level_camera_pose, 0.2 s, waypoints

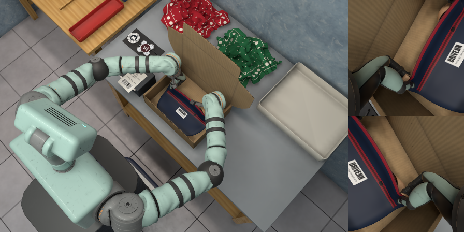R 112 1334 465, -23 89 -38, 45 45 77, 0, tips 12 26 104, 17 36 103, 4 35 104. L -34 1334 610, -39 89 -23, -77 -45 -44, 0, tips 12 -25 104, 17 -36 103, 4 -35 104. Base. Camera 1367, -3 94 33, 100 3 0
R528834366477589462545545577000t500500500i500500500m500500500 L491833403461589477423455456000t500500500i500500500m500500500 B500500500

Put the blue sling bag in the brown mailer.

R530836368483594471547534581000t505537480i496479486m501490493 L494837405470594483418466453000t506462480i496522485m501510493
